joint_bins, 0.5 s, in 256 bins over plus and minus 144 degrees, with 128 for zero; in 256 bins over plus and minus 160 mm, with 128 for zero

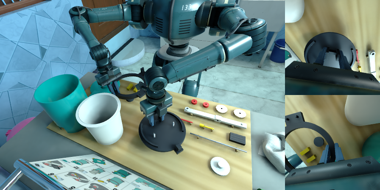R joints 99 50 -110 107 -85 62 -12, 460 -174 86, 9 23 -97, 92 -38 0, 16. L joints 98 16 -111 73 -77 75 -72, 541 74 88, 0 0 -100, -81 58 -1, 38. Torso joints 360. Base. Camera 874 213 583, -62 -36 -70, -42 90 -9

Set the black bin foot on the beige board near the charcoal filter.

130 138 126 127 130 129 122 0 129 128 129 145 124 126 112 2 127 128 128 128
